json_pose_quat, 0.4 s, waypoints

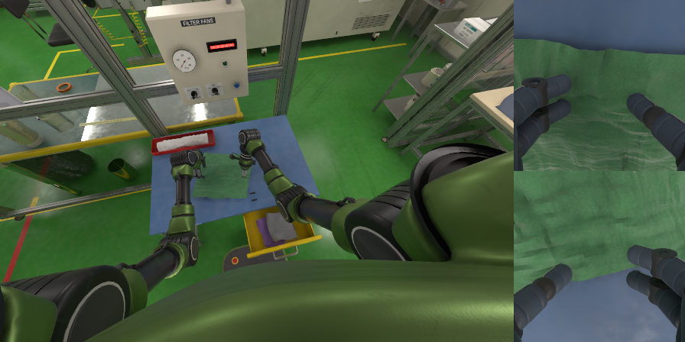R 557 -68 849, 19 0 -98, 89 -42 18, 45, tips 0 -32 145, 12 31 147, -12 30 146. L 596 166 852, 0 0 -100, 94 -34 0, 46, tips 0 32 145, 12 -31 147, -12 -31 147. Base. Camera 97 -15 1690, 45 -11 -88, -23 -97 0
{"right": {"position": [0.557, -0.068, 0.849], "rotation": [0.053, 0.838, 0.537, 0.082], "gripper": 0.045, "thumb": [0.000, -0.032, 0.145], "index": [0.012, 0.031, 0.147], "middle": [-0.012, 0.030, 0.146]}, "left": {"position": [0.596, 0.166, 0.852], "rotation": [0.001, -0.818, -0.575, 0.003], "gripper": 0.046, "thumb": [0.000, 0.032, 0.145], "index": [0.012, -0.031, 0.147], "middle": [-0.012, -0.031, 0.147]}, "base": [0.000, 0.000, 0.000]}

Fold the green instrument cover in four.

{"right": {"position": [0.547, -0.064, 0.832], "rotation": [0.027, 0.803, 0.594, 0.036], "thumb": [0.000, -0.031, 0.145], "index": [0.012, 0.032, 0.147]}, "left": {"position": [0.606, 0.175, 0.831], "rotation": [0.001, -0.797, -0.603, -0.001], "gripper": 0.045}}
